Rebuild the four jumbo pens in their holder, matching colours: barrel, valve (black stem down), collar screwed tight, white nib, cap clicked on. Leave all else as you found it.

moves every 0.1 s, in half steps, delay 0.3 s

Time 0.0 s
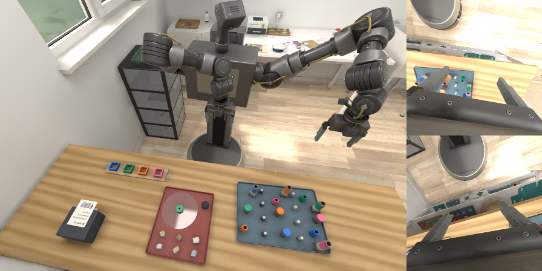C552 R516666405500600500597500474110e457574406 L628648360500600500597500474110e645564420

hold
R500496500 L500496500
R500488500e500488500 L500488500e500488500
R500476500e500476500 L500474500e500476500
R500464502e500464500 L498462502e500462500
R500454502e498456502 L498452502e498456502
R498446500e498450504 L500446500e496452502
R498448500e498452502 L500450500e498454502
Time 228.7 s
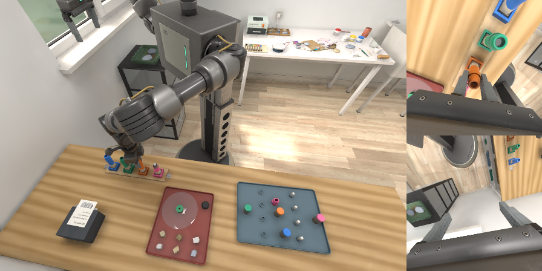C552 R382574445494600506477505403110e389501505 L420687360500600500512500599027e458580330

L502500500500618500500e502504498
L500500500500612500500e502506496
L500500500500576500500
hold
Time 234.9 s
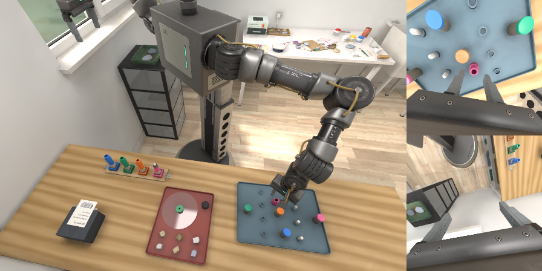C552 R382574445494600507477505403110e389501505 L577694320500600500429500570043e606588358

L502546502
L500550500e491524487
L500546500
L498534500
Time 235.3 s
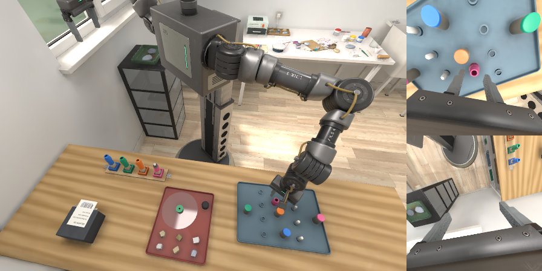C552 R382574445494600506477505403110e389501505 L577699320500600501429500570043e605589357

L500522500
L500512500
hold
hold
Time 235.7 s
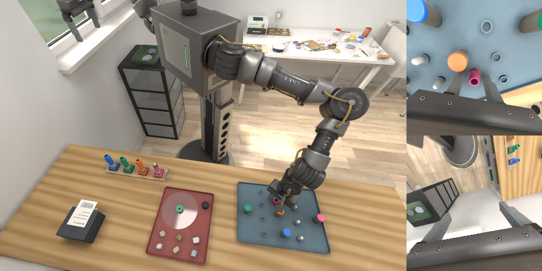C552 R382574445494600507477505403110e389501505 L577706320500600501429500570043e603593354

hold
L500500502500500500460
L500500502500500500460
L500500500500500500460
L500498500500500500470
hold
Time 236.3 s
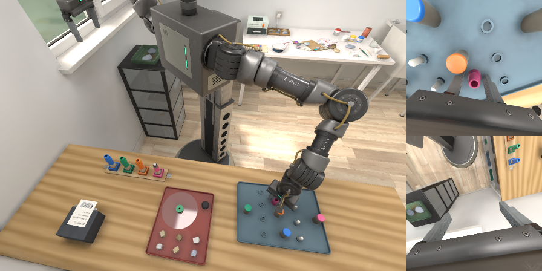C552 R382574445494600507477505403110e389501505 L577707320500600500429500570037e603593354

hold
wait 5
L500480500
L500456500
L500428500e519472530
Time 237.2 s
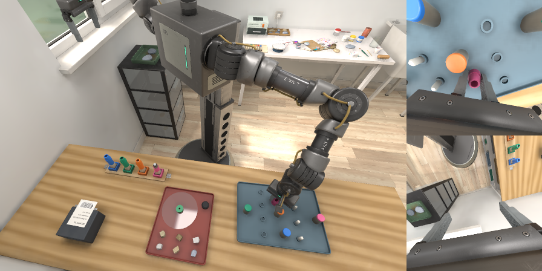C552 R382574445494600507477505403110e389501505 L577707320500600500429500570027e603593354

L494412501
L473420509500496500500
L446442516500492500500
L415466519500486500500
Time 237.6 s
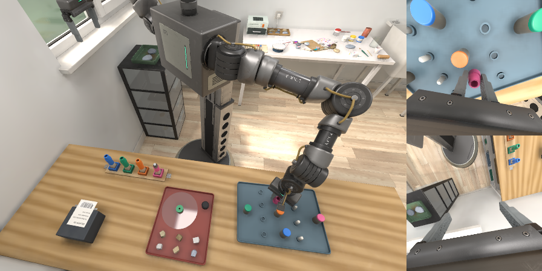C552 R382574445494600507477505403110e389501505 L577697320500600500429500570027e606588359

L395482522500484500500e473506451
L385490523500482500500e463510433
L385488523502482500500e451506420
L384488515502482500500e434504406
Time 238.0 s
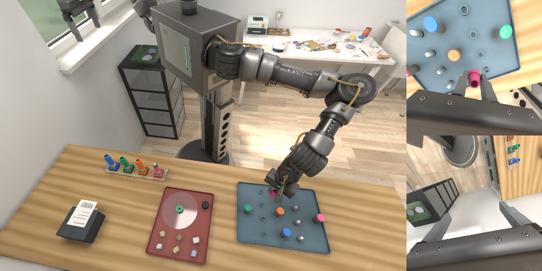C552 R382574445494600507477505403110e389501505 L565686323500600500424500565027e604586355

L382488507500482500500
L382490497500482500500
L382488495502482500500
L384488495502482502500
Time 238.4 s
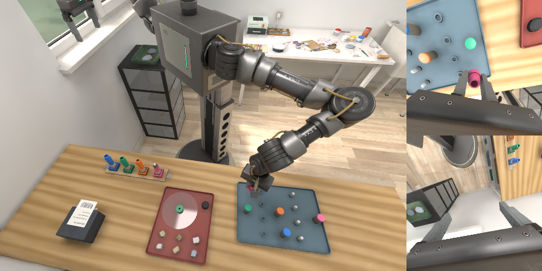C552 R382574445494600507477505403110e389501505 L542684327500600500417500555027e592586337

L383488503500482502500
L382490511500482500500
L385490519500482500500
L386490528500482500500e359490448
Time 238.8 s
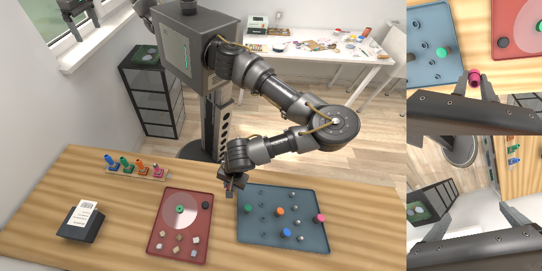C552 R382574445494600507477505403110e389501505 L519682327500600500411500545027e569585319

L389490536500482502500e360488460
L392490546500482500500
L397488553500482500500
L401486561500484500500
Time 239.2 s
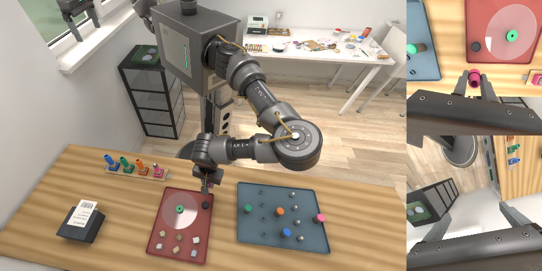C552 R382574445494600507477505403110e389501505 L496680331500600500406500534027e541583308

L402488566500482500500
L401490559500482500500
L392488548502482502500
L391488538502482502500e386486530
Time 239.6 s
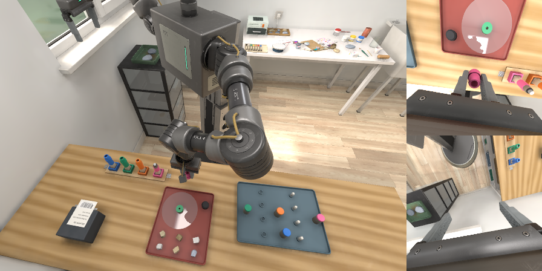C552 R382574445494600507477505403110e390502505 L475678343500600500403500523027e511582307

L390490530500484502500
L401496523500486500500
L419504519500490500500
L448512512
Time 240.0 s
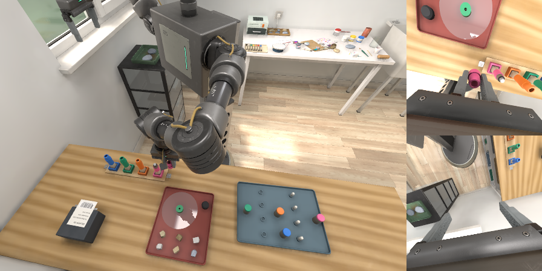C552 R382574445494600507477505403110e389501505 L454675352500600500401500510027e487580312

L475520505
L494520501
L500512500
L500504500
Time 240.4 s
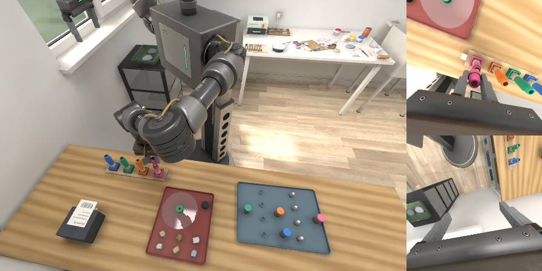C552 R382574445494600507477505403110e389501505 L440677356500600500400500504027e477582317

hold
hold
L500512504
L502522504
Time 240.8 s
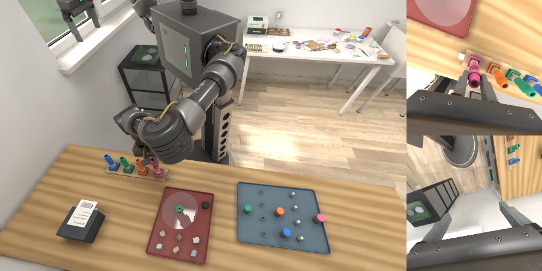C552 R382574445494600507477505403110e389501505 L439679356500600500400500504027e477583317

L502532504
L500530502
L500524500
L500514500
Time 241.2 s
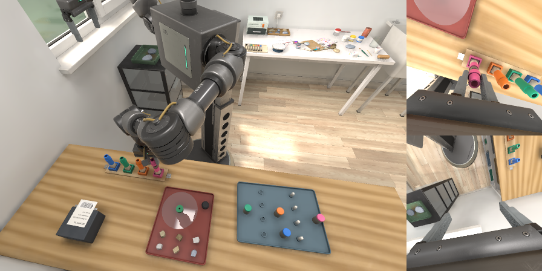C552 R382574445494600507477505403110e389501505 L439682357500600500400500505027e476586318

L500506500
hold
L500504500
hold
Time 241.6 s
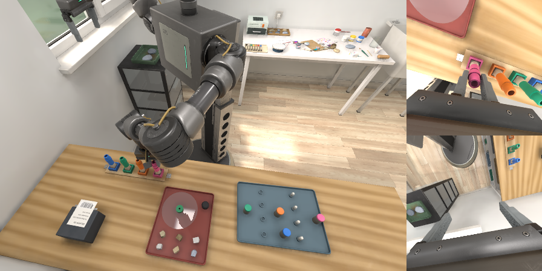C552 R382574445494600506477505403110e389501505 L439686357500600500400500504027e476588318

hold
L500504500500542500500
L500504500500586500500e494486501
L500506500500614500500
L500506500500616500500
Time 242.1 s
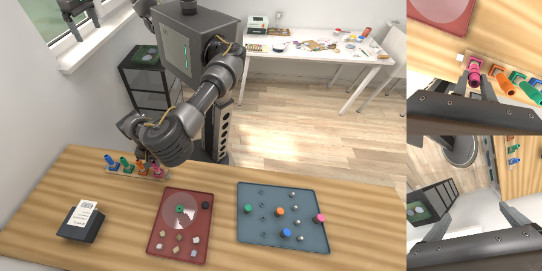C552 R382574445494600506477505403110e389501505 L439686357500600500401500513027e476588318

L500506500500616500500
L500506500500614500500e491486505
L500506500500616500500
L500506502500618500500
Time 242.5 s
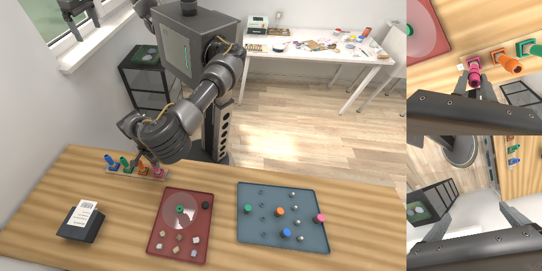C552 R382574445494600506477505403110e390501505 L439686357500600500438500579027e475585318

L500506502500616500500
L498506502500614500500e489488505
L498506502502614500500
L500506502502616500500
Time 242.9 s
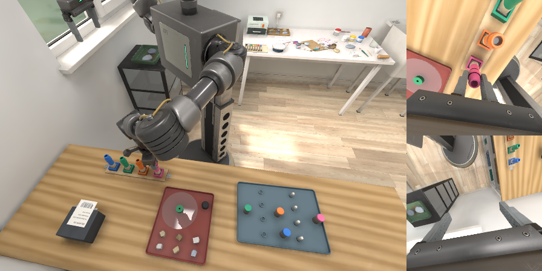C552 R382574445494600507477505403110e389501505 L440686357500600499512501599027e473582319

L500506502502616500500e500506498
L500506502500618500500
L500506502500618500500
L500506502502616500500
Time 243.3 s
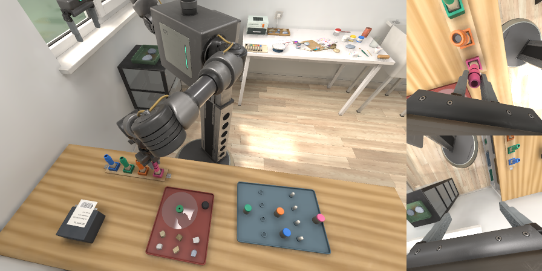C552 R382574445494600506477505403110e389501505 L439686357500600499579501562027e472580320

L500506502502616498500
L500506502500608500500
L500506502500572500500
hold
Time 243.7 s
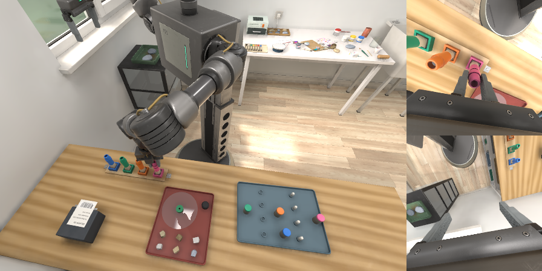C552 R382574445494600506477505403110e389501505 L439686357500600500599500487027e471579321

L500504500502506500500
L502504500502502500500
hold
hold
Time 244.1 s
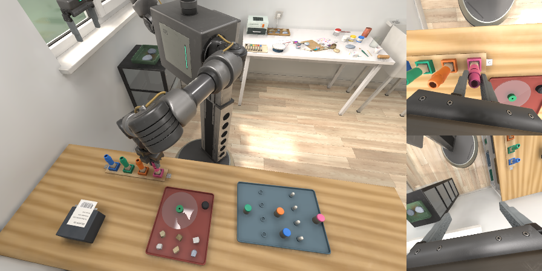C552 R382574445494600506477505403110e389501505 L439686357500600500590500457027e470578321

L502504502500500500510
hold
hold
hold
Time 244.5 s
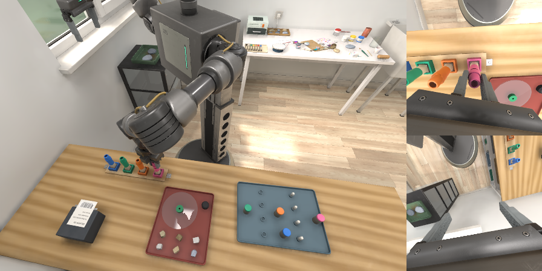C552 R382574445494600506477505403110e389501505 L439686357500600500590500457029e471578321

L500500500500476500500
L500500500500434500500
L500500500500398500500
L500500500500384500500e507514495
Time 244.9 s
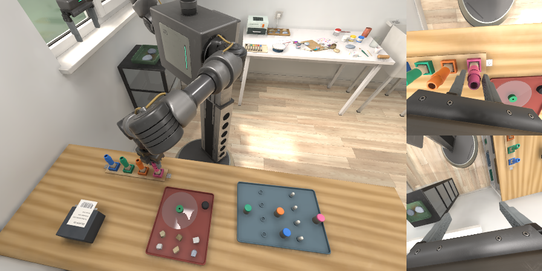C552 R382574445494600507477505403110e389501505 L439687357500600500592500461037e471578321

L500500500500382500500
L498500500500384500500
L500500500500384500500
L500500500500384500500e506514497
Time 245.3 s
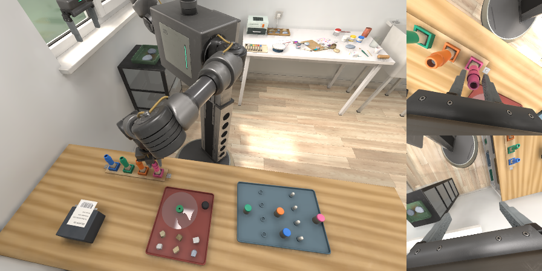C552 R382574445494600507477505403110e389501505 L439687357500600500594500533037e472581320

L500500500500382500500
L502500500500382500500
L500500500500382500500
L500500500500384500500e504510498
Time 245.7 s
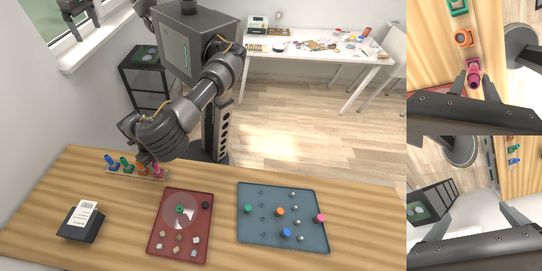C552 R382574445494600506477505403110e389501505 L439687357500600500541500591037e474585319

L500500500500382500500
L500500500500382500500
L500500500500382500500
L500500500498384500500
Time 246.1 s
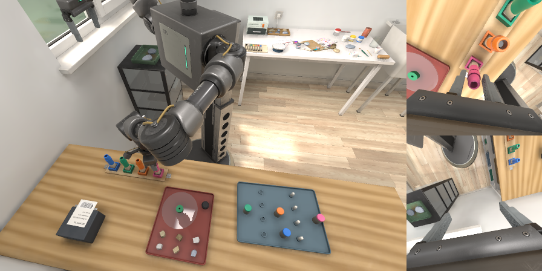C552 R382574445494600507477505403110e389501505 L439687357500600500463500593037e475587318

L500500500500382500500e502508500
L502500502500382500500
L500500500500382500500
L500500502500384498500
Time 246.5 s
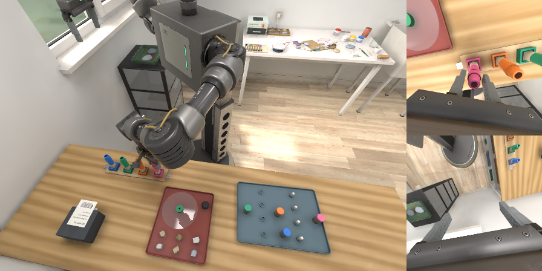C552 R382574445494600507477505403110e389501505 L439687357500600500407500538037e477590318

L500500500500382500500e498496500
L500500500500384500500e496486500
L500500500500384500500
L500500500500384500500
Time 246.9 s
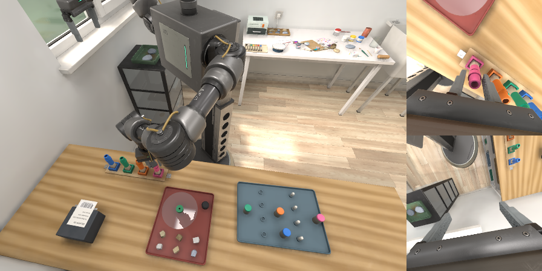C552 R382574445494600506477505403110e389501505 L439687357500600500409500459037e477592318

L502500500500382500500e504508498
L500500500500382500500e498492500
L500500500500398500500
L500500500500422500500e500498500
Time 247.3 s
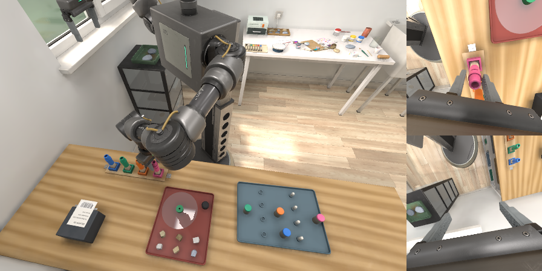C552 R382574445494600506477505403110e389501505 L439687357500600500467500406037e477593318

L502500500500454500500
L500498500500480500500
hold
hold
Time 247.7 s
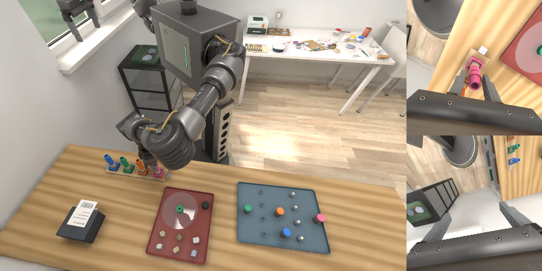C552 R382574445494600507477505403110e389501505 L439687357500600500522500402037e477592318

L500500500500500500463
hold
hold
hold
hold
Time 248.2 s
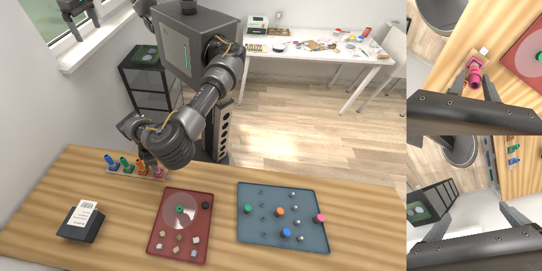C552 R382574445494600507477505403110e389501505 L439687357500600500524500403035e477592318

hold
L500500500500524500500
L500500500500564500500
L500500502500598500500e494488501
L500500502500612500500
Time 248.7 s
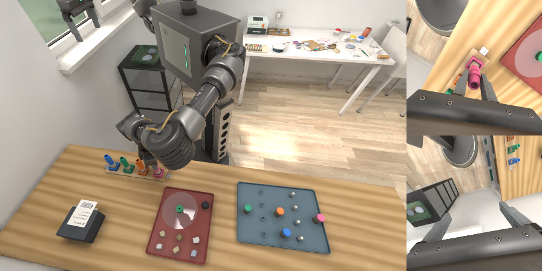C552 R382574445494600507477505403110e389501505 L439687357500600500523500403027e477592318

L500500502500614500500e492484503
L500500500502612500500
L500500500502612500500
L500500502502612500500e494486503
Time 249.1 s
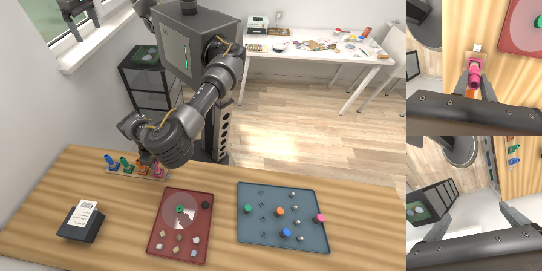C552 R382574445494600507477505403110e389501505 L439687357500600499459499409027e476589318

L500500502500614500500
L500500502500614500500
L500500502500614500500e492482503
L500500502500614500500
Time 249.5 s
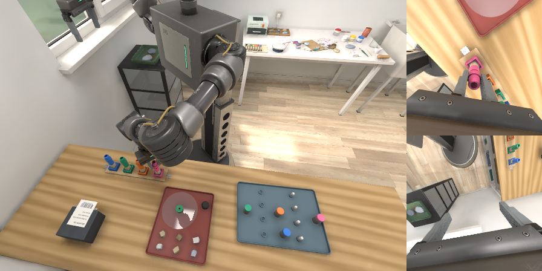C552 R382574445494600507477505403110e389501505 L439687357500600500407500463027e475586319

L500500500502614500500
L500500500502614500500
L500500500502612500500e492486503
L500500502500614500500
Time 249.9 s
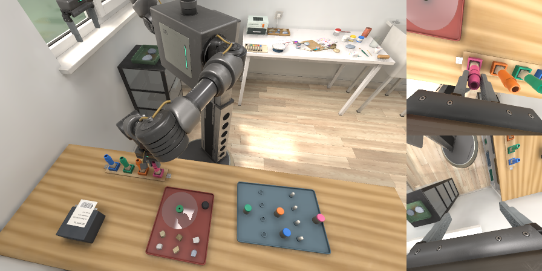C552 R382574445494600506477505403110e389501505 L439687357500600499408500540027e473583319

L502500502500612500500
L502500502500614500500e502504498
L500500500502612500500
L500500500502614500500
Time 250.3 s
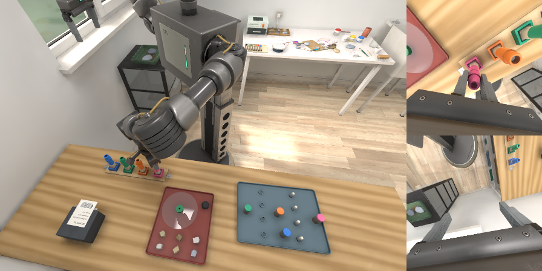C552 R382574445494600507477505403110e389501505 L439687357500600500462500593027e471581320

L500500500502612500500
L500500502500614500500e500504498
L500500502500612500500
L500500502500614500500
